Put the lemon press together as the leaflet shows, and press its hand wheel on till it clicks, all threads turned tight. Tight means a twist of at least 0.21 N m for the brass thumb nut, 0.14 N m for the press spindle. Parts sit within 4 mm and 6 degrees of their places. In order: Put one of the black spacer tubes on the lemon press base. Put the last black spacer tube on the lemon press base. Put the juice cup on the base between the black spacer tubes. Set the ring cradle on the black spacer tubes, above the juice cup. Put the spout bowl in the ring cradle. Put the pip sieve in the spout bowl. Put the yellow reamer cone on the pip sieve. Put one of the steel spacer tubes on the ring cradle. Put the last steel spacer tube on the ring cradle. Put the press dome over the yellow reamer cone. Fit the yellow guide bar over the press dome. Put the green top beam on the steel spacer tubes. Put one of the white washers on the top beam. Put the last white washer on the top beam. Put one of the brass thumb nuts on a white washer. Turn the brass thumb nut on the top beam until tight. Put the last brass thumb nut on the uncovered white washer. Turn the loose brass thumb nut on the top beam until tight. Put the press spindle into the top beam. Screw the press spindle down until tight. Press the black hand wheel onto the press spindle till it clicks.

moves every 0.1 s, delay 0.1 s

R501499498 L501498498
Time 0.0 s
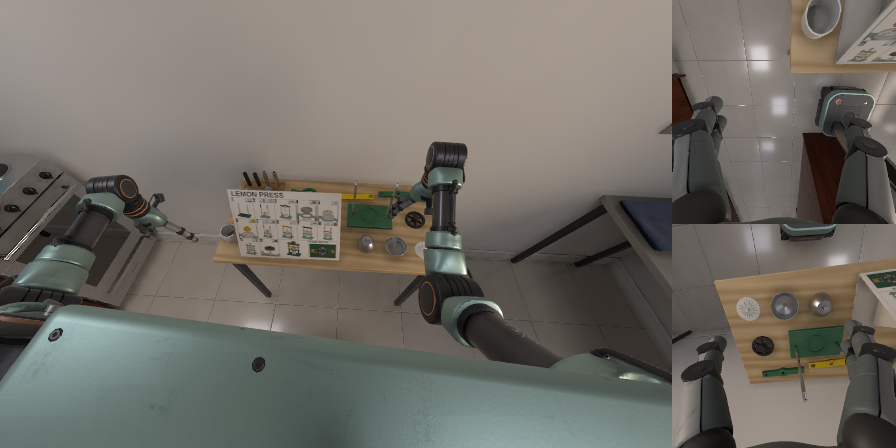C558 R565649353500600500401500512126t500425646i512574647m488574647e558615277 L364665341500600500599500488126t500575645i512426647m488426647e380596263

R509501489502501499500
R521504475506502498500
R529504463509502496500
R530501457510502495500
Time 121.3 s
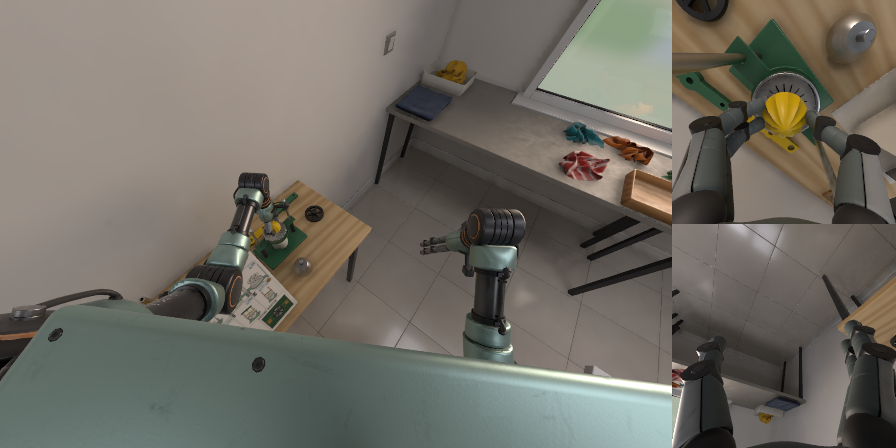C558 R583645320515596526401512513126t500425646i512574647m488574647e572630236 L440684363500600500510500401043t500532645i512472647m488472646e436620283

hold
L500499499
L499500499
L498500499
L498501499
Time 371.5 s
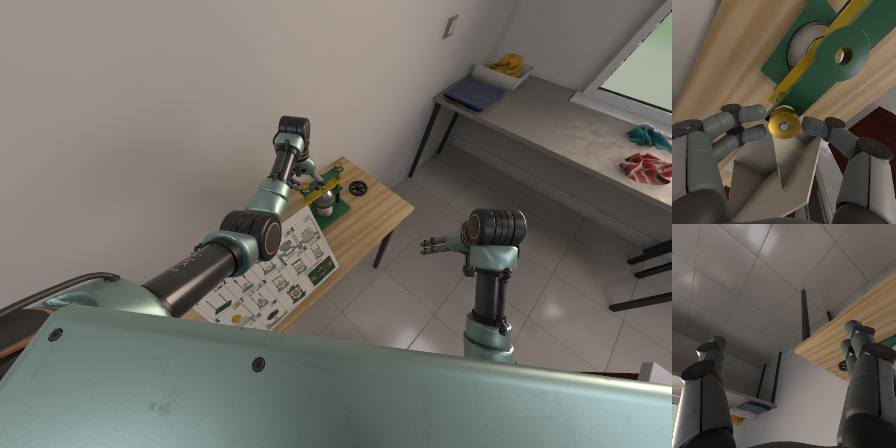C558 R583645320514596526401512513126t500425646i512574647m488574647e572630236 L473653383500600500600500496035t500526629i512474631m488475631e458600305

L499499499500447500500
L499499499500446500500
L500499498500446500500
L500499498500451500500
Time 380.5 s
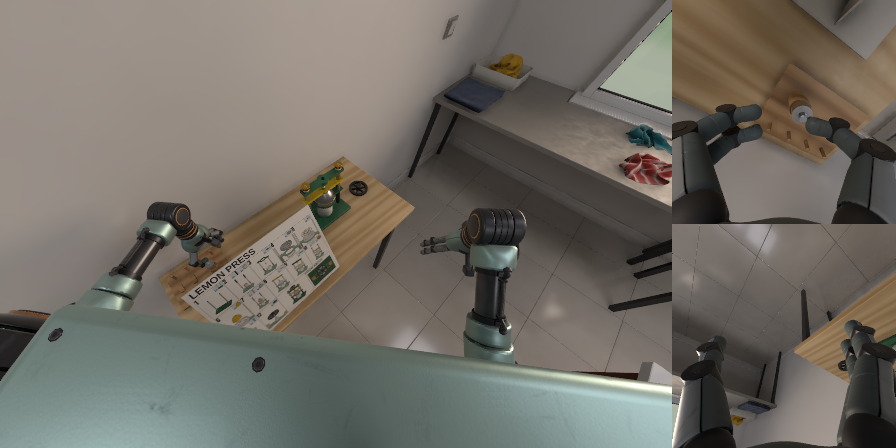C558 R583645320515596526401512513126t500425646i512574647m488574647e573630236 L391682331501600500470500405043t500530629i512471631m488471630e390609254

L487509491
hold
L501499499
hold
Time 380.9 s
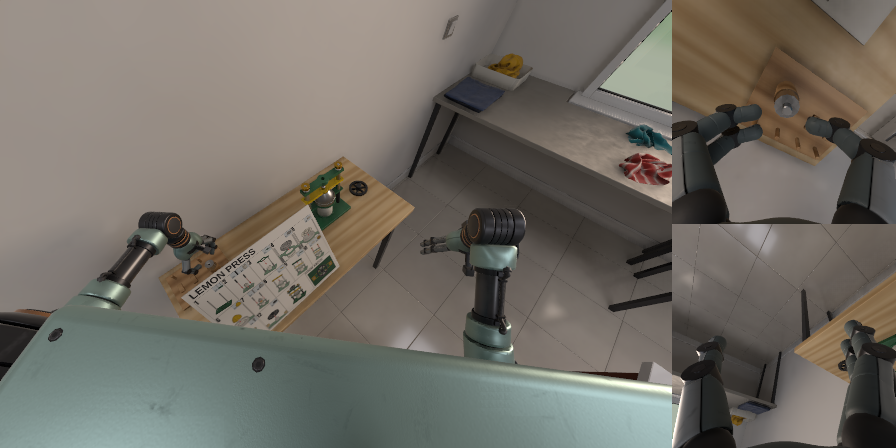C558 R583645320515596526401512513126t500425646i512574647m488574647e572630236 L386685328501600500470500405043t500530629i512471631m488471630e387607251

hold
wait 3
L502499499
L503499499
hold
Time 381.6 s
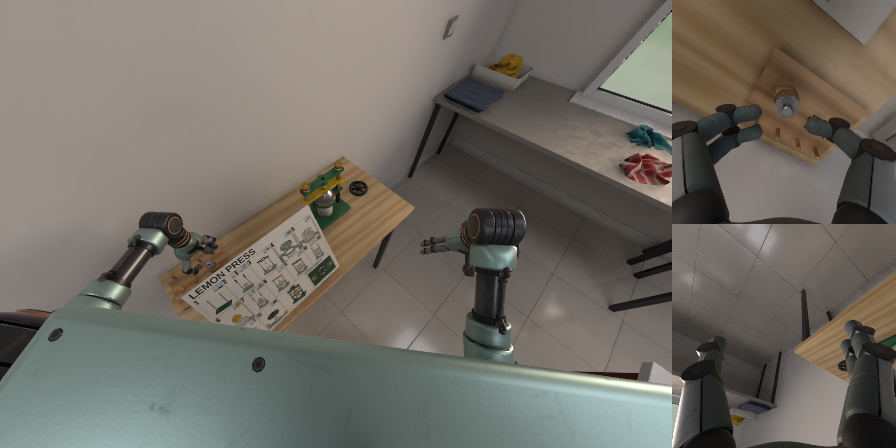C558 R583645320515596526401512513126t500425646i512574647m488574647e572630236 L386685328501600500470500405043t500530629i512471631m488471630e387607251

hold
hold
L501509496500499501500
L502518494501498501500
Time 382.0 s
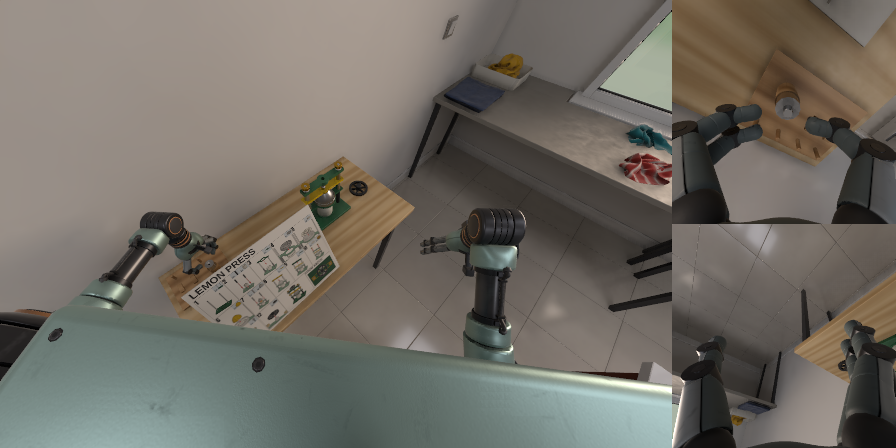C558 R583645320515596526401512513126t500425646i512574647m488574647e572630236 L387686328500600500470500405043t500530629i512471631m488471630e387607251

L502521496
L501519497
L500511499
hold
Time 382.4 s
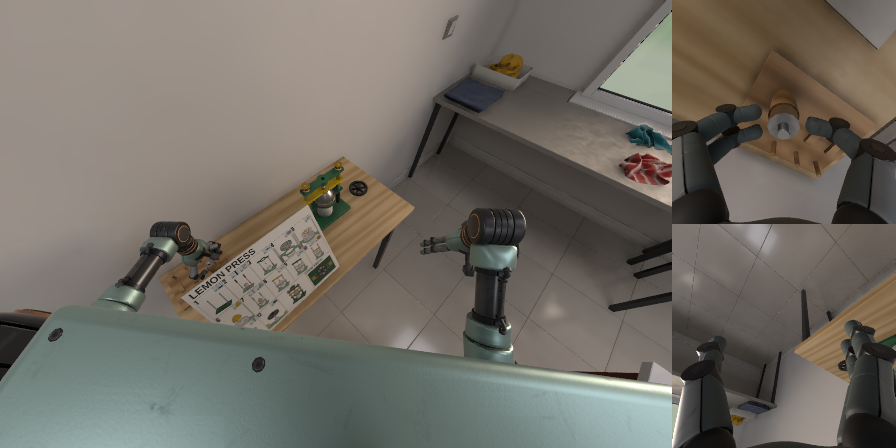C558 R583645320515596526401512513126t500425646i512574647m488574647e572630236 L387695327500600500472500404043t500530629i512471631m488471630e392611251

hold
L501499499500500500500
hold
Lt500495500i500504500m500504500
Lt500494500i500505500m500505500
L501500500i500505500
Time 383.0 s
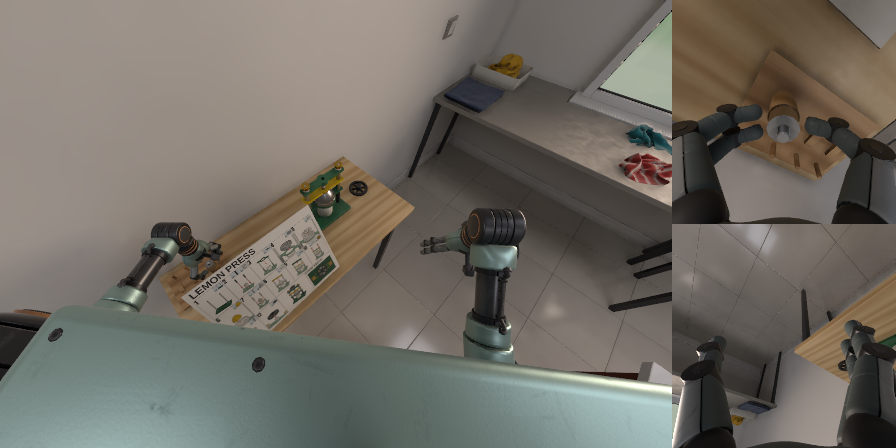C558 R583645320515596526401512513126t500425646i512574647m488574647e572630236 L387695327500600500472500404039t500528629i512472631m488472630e392612251

Lt500497500i500505500m500505500
Li500505500m500504500
Lt500503500i500505500m500504500
Li500505500m500504500
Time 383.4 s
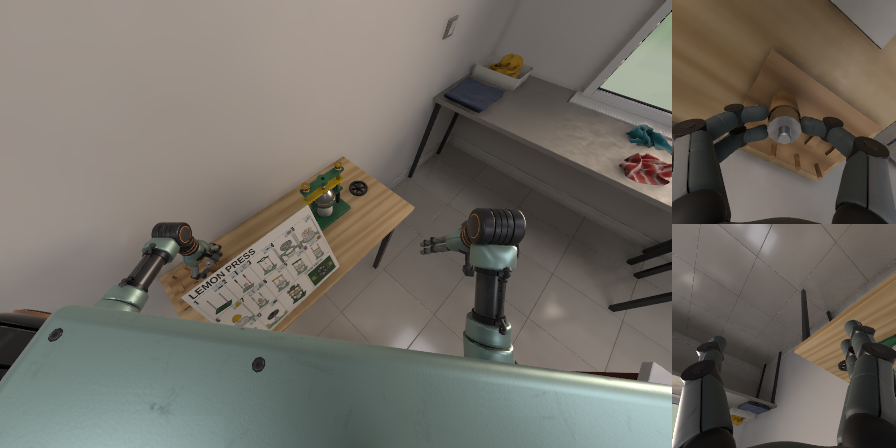C558 R583645320515596526401512513126t500425646i512574647m488574647e572630236 L387696327500600500472500404030t500525629i512478631m488478630e393612251

Li500505500m500504500
Li500505500m500504500
Li500505500m500499500
Li500505500
Lt500496499i500501499m500501499
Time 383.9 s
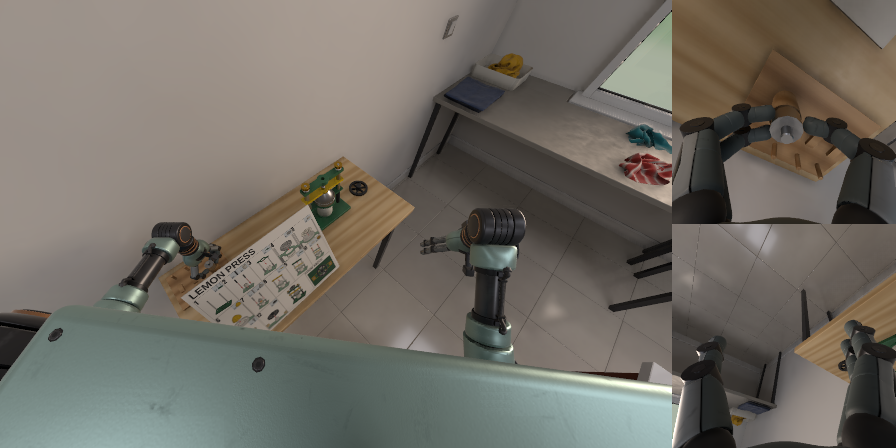C558 R583645320515596526401512513126t500425646i512574647m488574647e572630236 L387696327500600500472500404028t500528629i512484631m488481630e393612251

Lt500493498i500503498m500504499
L500499498t500490497i500505497m500507498
Lt500493498
Lt500493498i500507497m500506498
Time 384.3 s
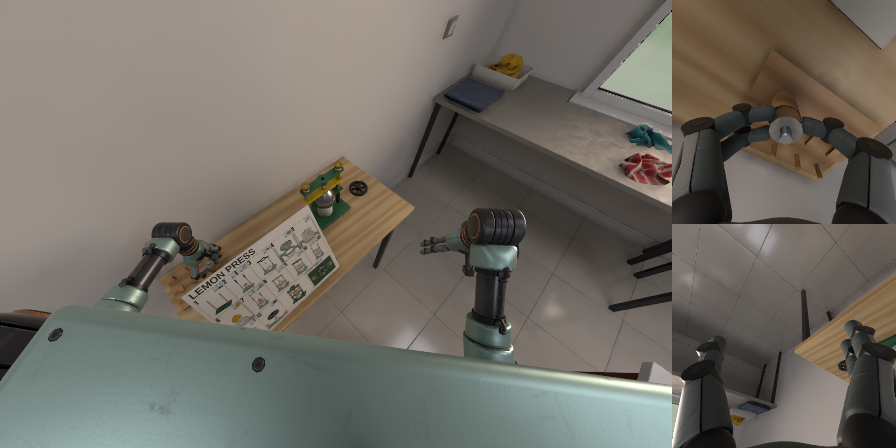C558 R583645320515596526401512513126t500425646i512574647m488574647e572630236 L387696327500600500472500404025t500524629i512484631m488482630e393612251

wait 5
L499499498
hold
L500499499t500493497
hold
L500496499
L500481499
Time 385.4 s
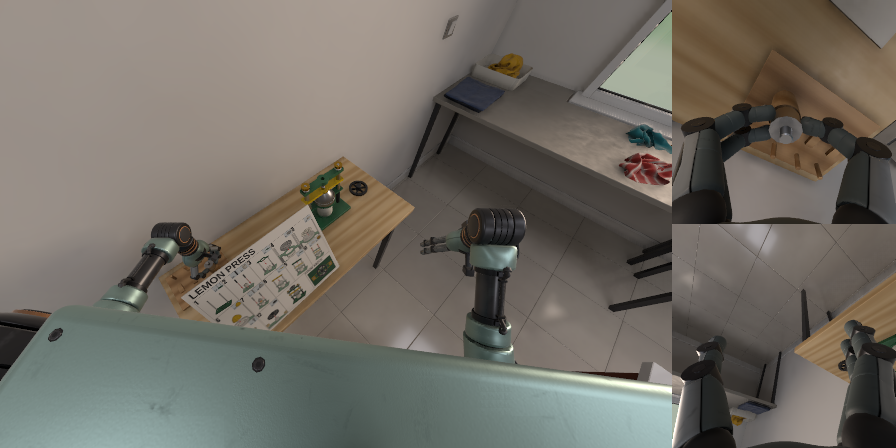C558 R583645320515596526401512513126t500425646i512574647m488574647e572630236 L387696327500600500472500404024t500524629i512484631m488482630e392612251

L500466499500499500500m500507497
L501461499499493500500t500492497i500508496
L501464499500485500500t500491496i500509495m500508496
L501471499500477500500
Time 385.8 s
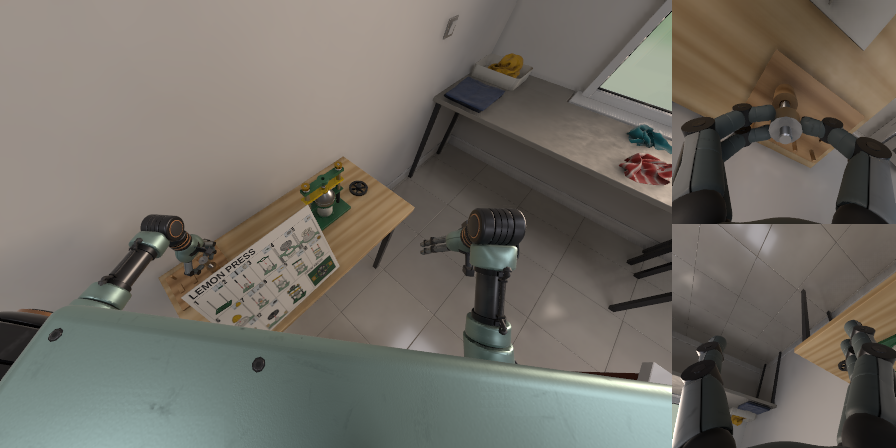C558 R583645320515596526401512513126t500425646i512574647m488574647e572630236 L387684327500600500476500403024t500524629i512484631m488482630e386606250

L501478499500473500500
L501483499500476500500
L501486499500483500500
L501491499500490500500
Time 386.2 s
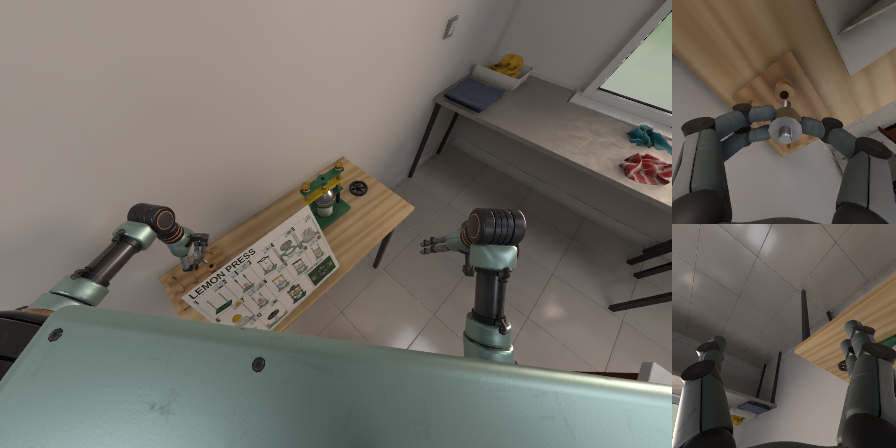C558 R583645320515596526401512513126t500425646i512574647m488574647e572630236 L387674327499600500511500401024t500524629i512484631m488482630e380599249

L500496499
hold
hold
hold
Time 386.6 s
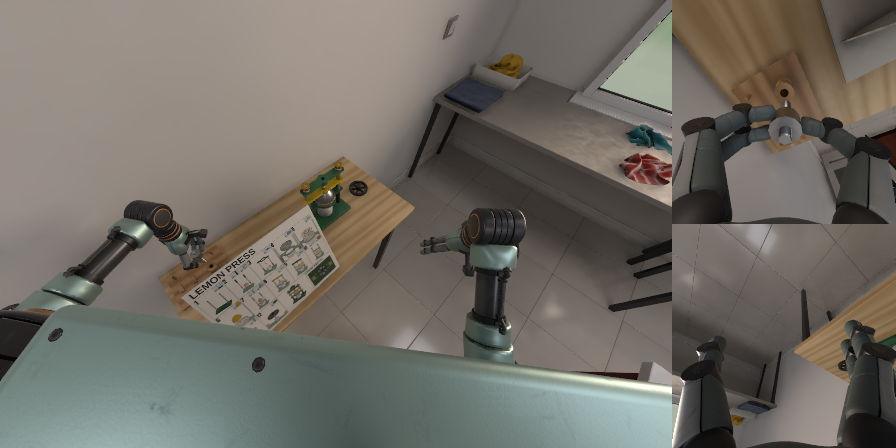C558 R583645320515596526401512513126t500425646i512574647m488574647e572630236 L387673327500600500520500402024t500524629i512484631m488482630e379597250

B505497499
B513492497
B522487495
B530482493
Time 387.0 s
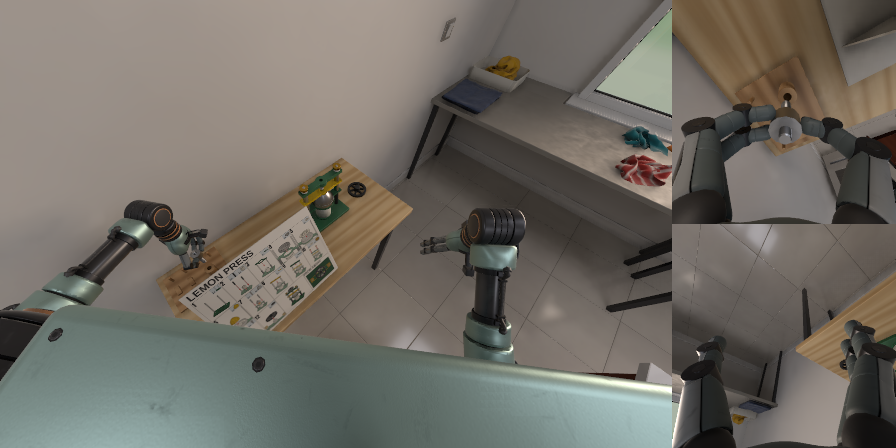C558 R584645321515595526402512513126t500425646i512574647m488574647e573630237 L388673328500600500520500402024t500524629i512484631m488482630e379598250

B538477491
B545473489
B550470488
B554468487
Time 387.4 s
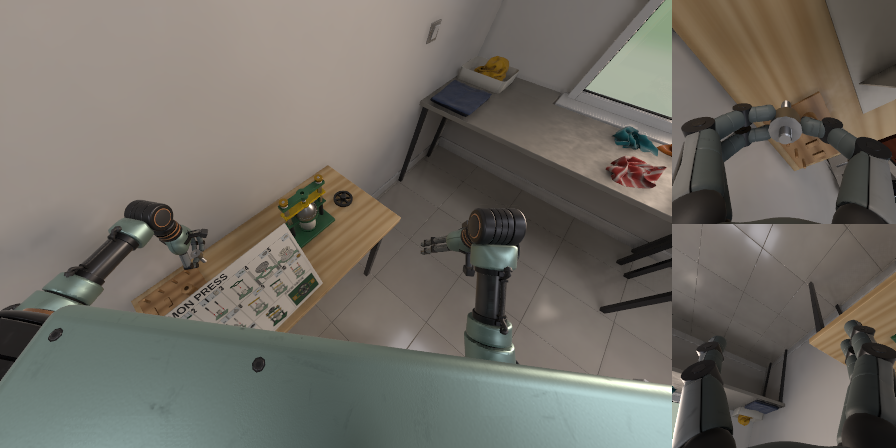C558 R584645320515595526402512513126t500425646i512574647m488574647e571629234 L387673327500600500520500402024t500524629i512484631m488482630e377598247

B556466486
B557465486
B556466487
B555467487
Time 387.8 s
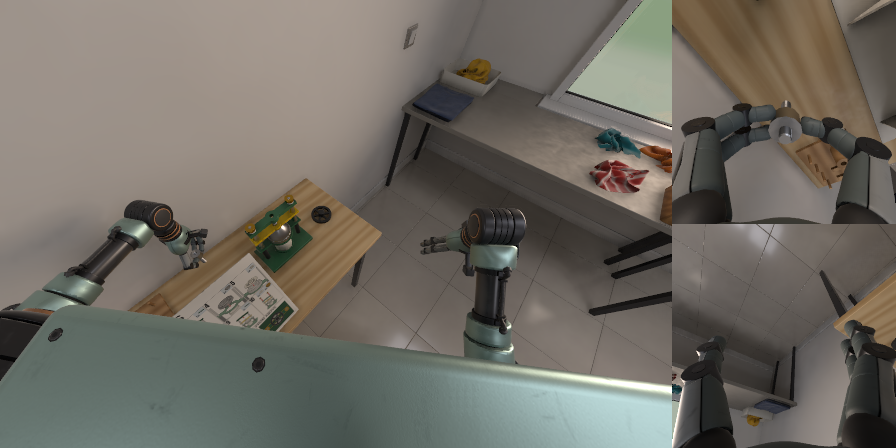C558 R584645320515596526401512513126t500425646i512574647m488574647e570629233 L387673327500600500520500402024t500524629i512484631m488482630e376598246

B552468487
B547471488
Lt500491497m500509496 B541475490
B534480492
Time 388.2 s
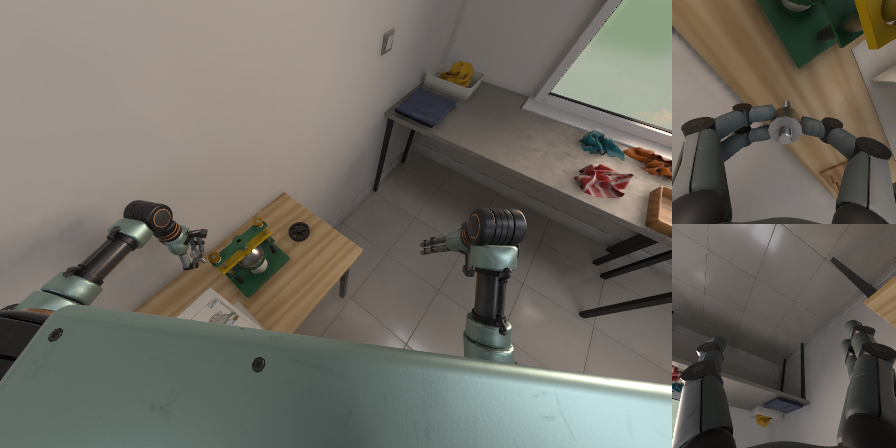C558 R583645320514596526401511513126t500425646i512574647m488574647e570629233 L387673326499600500520500402024t500524629i512484631m488482630e376597246

B525485494
B518490496
B508495498
hold
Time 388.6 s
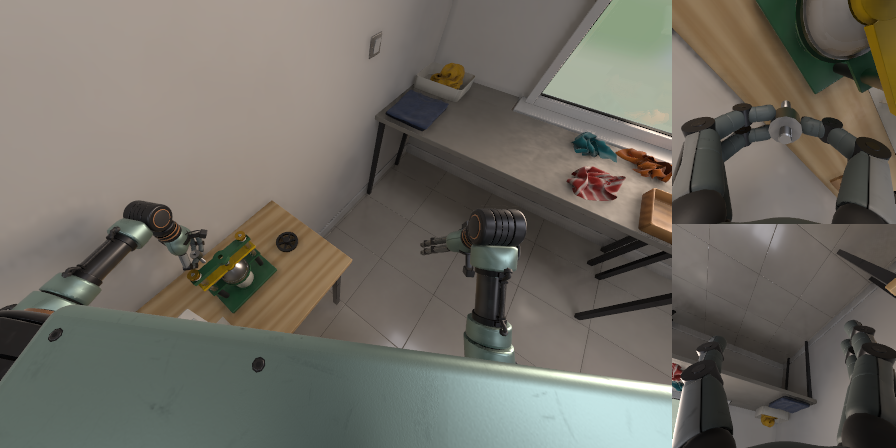C558 R583645319514596526401511513126t500425646i512574647m488574647e571629234 L386672326499600500520500402024t500524629i512484631m488482630e377597247

hold
hold
hold
hold
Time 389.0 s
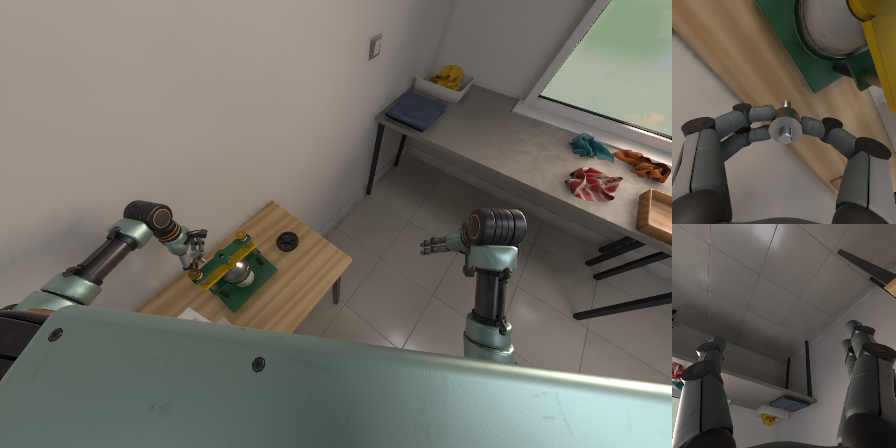C558 R584645320515595526402512513126t500425646i512574647m488574647e573630237 L387673327500600500520500402024t500524629i512484631m488482630e379597250

hold
hold
hold
L509482497500489500500
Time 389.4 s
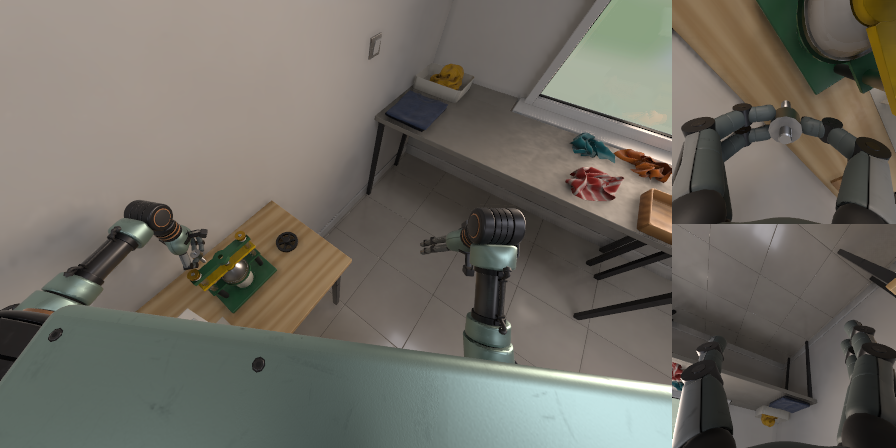C558 R583645320515596526401512513126t500425646i512574647m488574647e572629236 L387673327499600500520500402024t500524629i512484631m488482630e378597249

L518467497500478500500
L520463498500472500500
L519463499500467500500
L518466498500466500500
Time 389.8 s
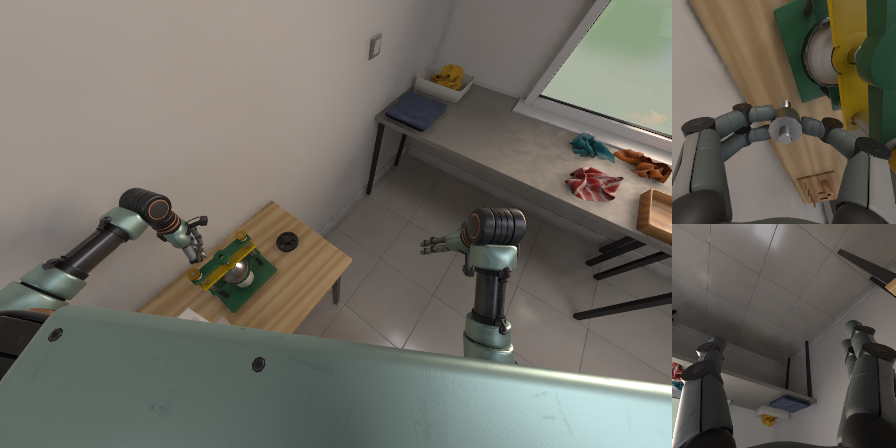C558 R583645320515596526402512513126t500425646i512574647m488574647e572630236 L394660327499600500552500414024t500524629i512484631m488482631e374591250

L517468497500465500500
L517469496500465499500i500509496m500510495
L519470495500465499500
L522472492500466500500
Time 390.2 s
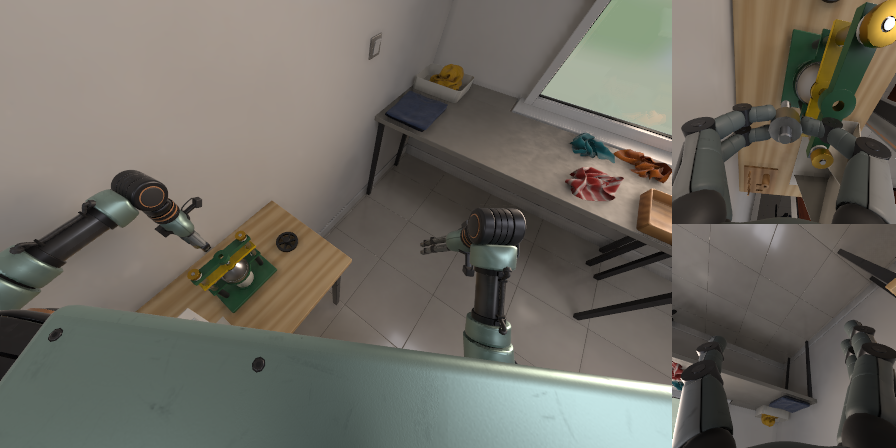C558 R583645320515595526402512513126t500425646i512574647m488574647e572630236 L401647326500600500588500452024t500524629i512484631m488482631e370581253

L524476489500468500500
L524484486500472500500
L523494485500477500500
L518503486500483500500
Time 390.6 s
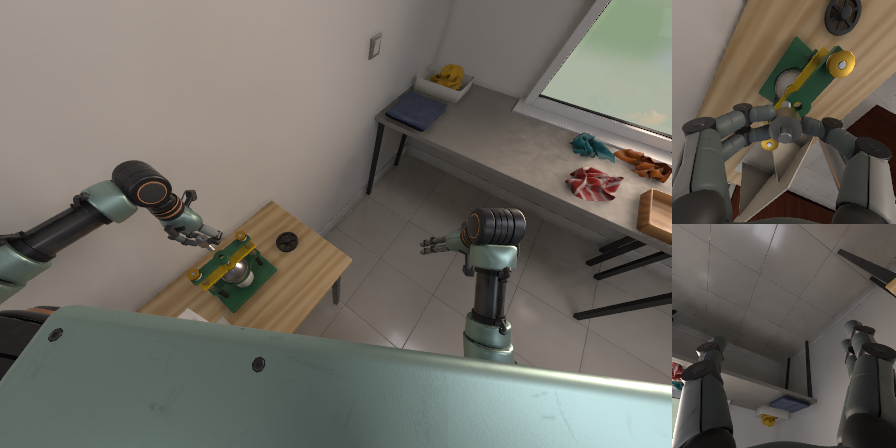C558 R583645320515596526401512513126t500425646i512574647m488574647e572630236 L411639321500600500600500495024t500524629i512484632m488482631e367575255

L511509490500488500500
L506507494
L502501497
hold
